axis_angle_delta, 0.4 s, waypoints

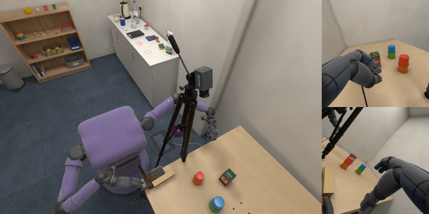R 531 3 207, 39 48 -79, 49 62 62, 83, tips 17 -11 104, 26 92 107, 7 92 107. L 494 605 187, 23 -53 -81, -97 -17 -17, 3, tips 17 -30 106, 26 -48 107, 7 -48 107. Camera 892 -25 1299, -57 32 -75, 49 87 0

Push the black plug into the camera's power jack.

right position: -0.4 0.0 10.4; rotation: 0.05 -1.00 -0.01 0.9
left position: -0.3 0.1 10.5; rotation: 0.10 -0.99 0.08 0.4; gripper: 0.0; thumb: -0.4 -1.6 -0.6; index: 0.0 1.2 -0.6; middle: 0.0 0.6 -0.3
